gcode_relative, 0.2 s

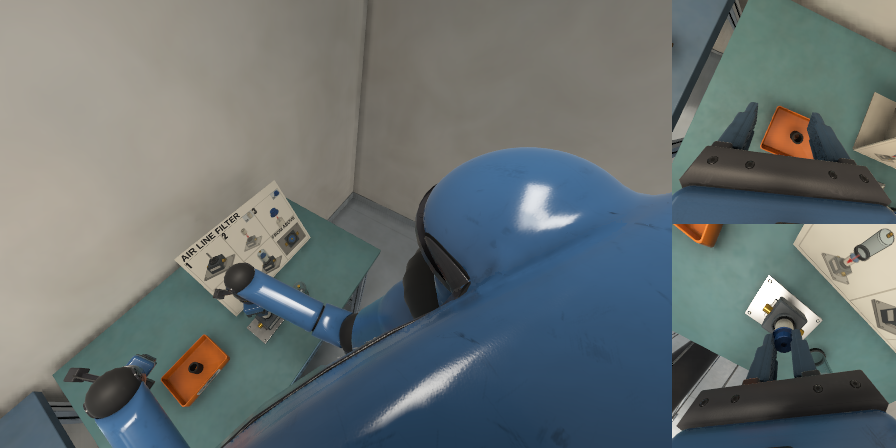R 436 -38 970, 0 0 -100, 89 -45 0, 23. L 461 286 1039, 44 24 -86, 47 -88 0, 69. Base. Camera 86 -48 1763, 46 -39 -80, -65 -76 0

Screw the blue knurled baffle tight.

T1 G91 G1 X0.0 Y0.0 Z0.0 A0.1 B-0.1 C-17.1 S33.9
